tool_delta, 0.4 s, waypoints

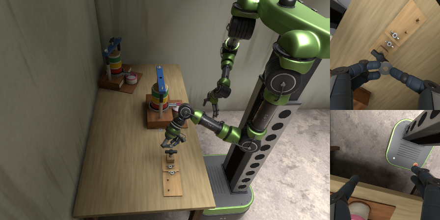R 381 1060 1167, 0 100 0, 46 0 -89, 115, tips 0 -67 145, 12 65 147, -12 65 147. L 89 970 763, -1 100 0, -76 -1 -65, 17, tips 0 18 129, 12 -17 131, -12 -16 131. Base. Camera 1135, 4 68 73, 100 -6 0

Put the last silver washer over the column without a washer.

R500500500500500500501t500500500i500500500m500500500 L379440404500499517485t500496499i500503499m500502499 B500500500
